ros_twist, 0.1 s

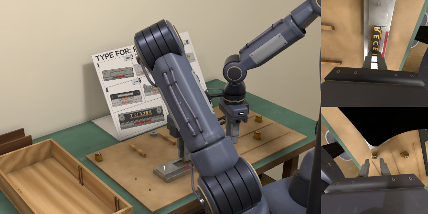R 377 -124 74, 0 0 -100, 93 -38 0, 29. L 411 36 53, 0 0 -100, -100 0 0, 15. Base. Camera -537 820 803, 73 -53 -43, -60 -80 -2

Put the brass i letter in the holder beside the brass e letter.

right_twist: {linear: {x: 0.000, y: 0.000, z: 0.000}, angular: {x: 0.00, y: 0.00, z: 0.00}}
right_gripper: {position: 0.029}
left_twist: {linear: {x: -0.007, y: -0.006, z: -0.001}, angular: {x: 0.00, y: 0.00, z: 0.00}}
left_gripper: {position: 0.008}
cmd_vel: {linear: {x: 0.000, y: 0.000}, angular: {z: 0.00}}
